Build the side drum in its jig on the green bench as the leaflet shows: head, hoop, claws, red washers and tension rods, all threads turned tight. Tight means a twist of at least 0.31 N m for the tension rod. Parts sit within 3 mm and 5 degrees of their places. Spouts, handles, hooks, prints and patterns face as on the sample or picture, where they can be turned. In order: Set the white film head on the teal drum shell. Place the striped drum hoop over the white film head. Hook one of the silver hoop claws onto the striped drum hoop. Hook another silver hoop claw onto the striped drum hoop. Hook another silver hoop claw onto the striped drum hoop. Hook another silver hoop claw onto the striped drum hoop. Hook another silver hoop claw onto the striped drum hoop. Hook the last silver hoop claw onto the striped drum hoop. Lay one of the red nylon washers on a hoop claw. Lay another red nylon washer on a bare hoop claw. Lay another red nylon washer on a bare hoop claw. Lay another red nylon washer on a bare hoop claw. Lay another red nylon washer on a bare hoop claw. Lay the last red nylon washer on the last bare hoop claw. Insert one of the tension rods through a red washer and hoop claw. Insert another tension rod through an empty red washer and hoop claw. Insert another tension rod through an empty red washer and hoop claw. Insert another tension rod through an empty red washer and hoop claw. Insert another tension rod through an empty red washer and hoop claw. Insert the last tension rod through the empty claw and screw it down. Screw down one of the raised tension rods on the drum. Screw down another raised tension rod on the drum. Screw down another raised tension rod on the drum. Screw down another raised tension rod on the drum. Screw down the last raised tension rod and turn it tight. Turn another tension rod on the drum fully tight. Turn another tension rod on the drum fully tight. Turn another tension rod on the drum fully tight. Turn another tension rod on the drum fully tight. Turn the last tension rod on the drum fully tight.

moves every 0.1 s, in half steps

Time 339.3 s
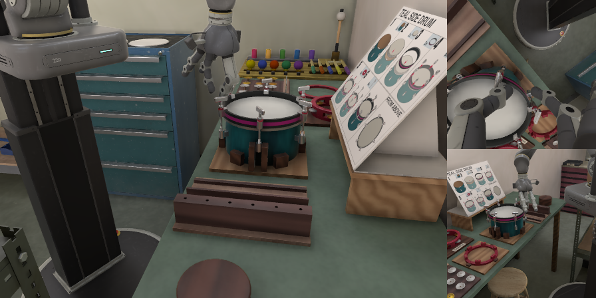C528 R496569470493599508441490580033t500472675i530625657m500528678r470625657e441427435

R508500435
R473500442t500498501
R447500472t500497501
R436500504
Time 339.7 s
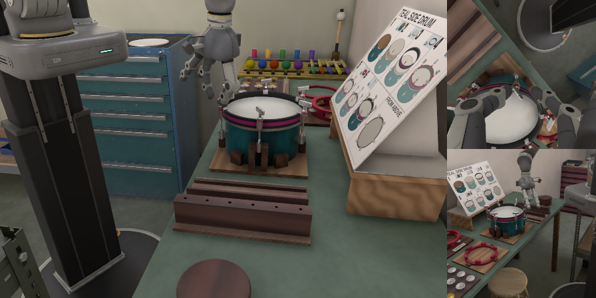C528 R494569459494599509441489580034t500470676i530625657m500528678r470625657e437426430

R448500539
R469500563
R505500563
R537500547t500503499
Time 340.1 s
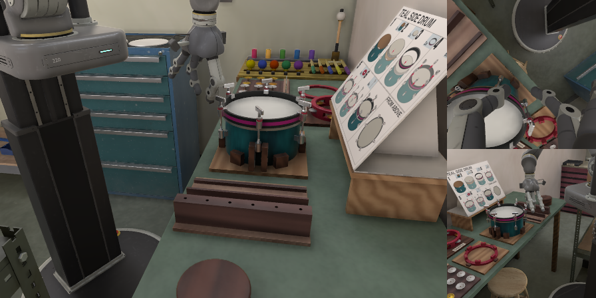C528 R486569470494599508441490580037t500468676i530625657m500528678r470625657e436423436

R557502515
R563502480
R544500450
R516500435
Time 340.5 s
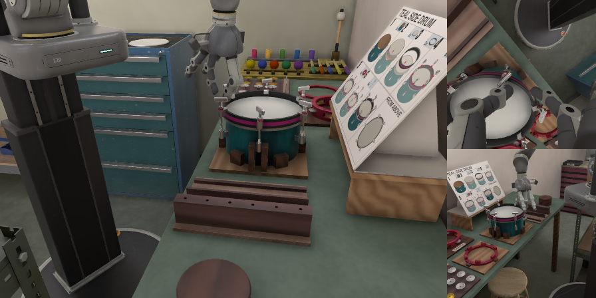C528 R497569470494599508441490580033t500472675i530625657m500528678r470625657e442428433

R480502441t500498501e475490483
R452500461t500497501
R438500499
R440500531
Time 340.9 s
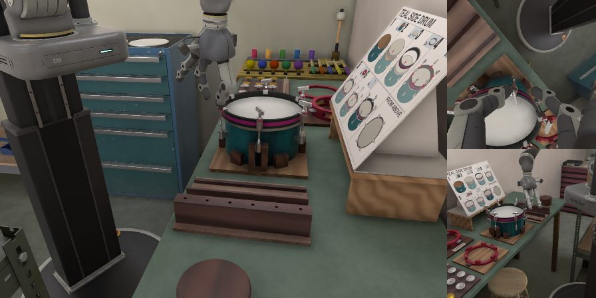C528 R490570460494599509441489580036t500468676i530625657m500528678r470625657e436424431

R464500556
R494500566
R530500553t500502500
R554500526t500503500
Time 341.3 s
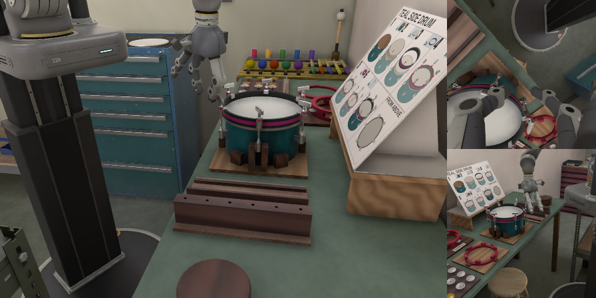C528 R488570472494599508441490580036t500468676i530625657m500528678r470625657e438424437

R562502488
R553502455
R524502438t500499500
R491500437t500497500
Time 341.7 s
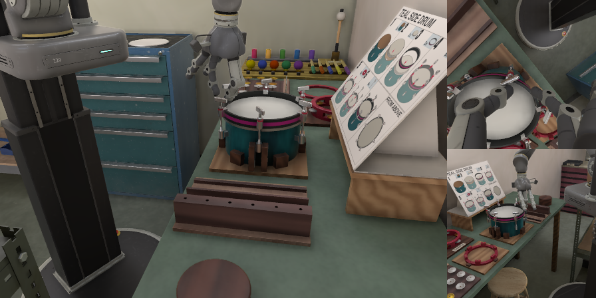C528 R498570465493599508441489580032t500472676i530625657m500528678r470625657e441428433

R465500458
R452500483t500497500
R458500504
R477500511
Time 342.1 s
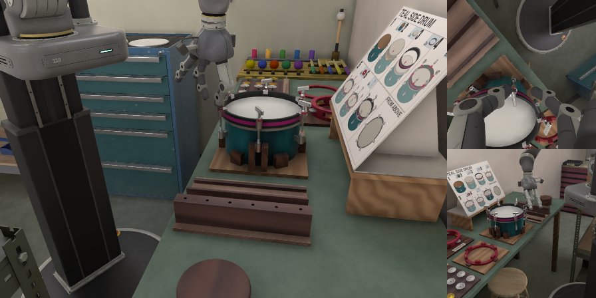C528 R490570460494599509441490580037t500468676i530625657m500528678r470625657e436425431

R517502502505500504500
R549504491508500506500t500502499
R540506491506500505500t500502500
R514502498
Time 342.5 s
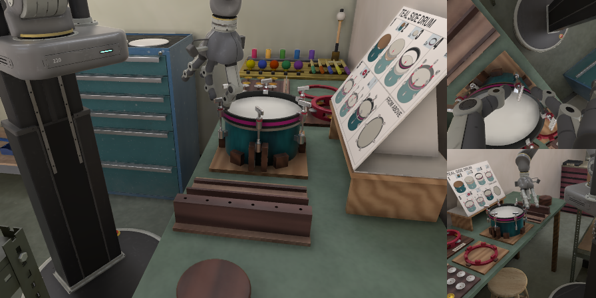C528 R496571459491599512441484579036t500469676i530625657m500528678r470625657e440429427

R499498502
Rt500504500m500497500
Rt500504499i500499501m500494498r500499501
Rt500503500i500501500m500497500r500500501
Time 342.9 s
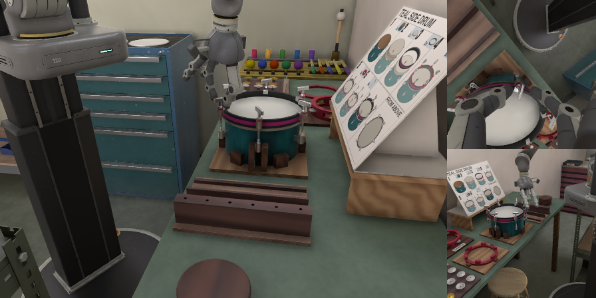C528 R496571459491599512441484579031t500471676i530625657m500525678r470625657e440429427

Rt500505499i500498502m500493498r500498502
Rt500499500i500499500m500501501r500499500
Rt500500501
Rt500499500i500503497r500503497
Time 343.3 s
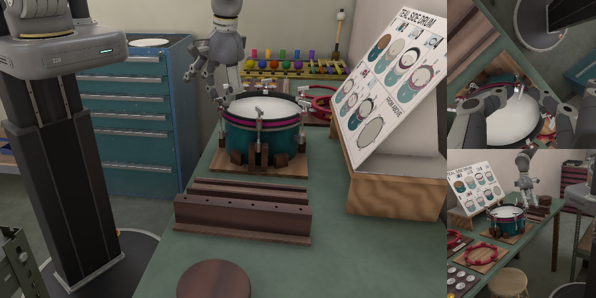C528 R496571459491599512441485579027t500473676i530620661m500523678r470620661e440429427

Rr500503497
Ri500505496r500503497
Ri500505496r500503497
Ri500503497r500503497
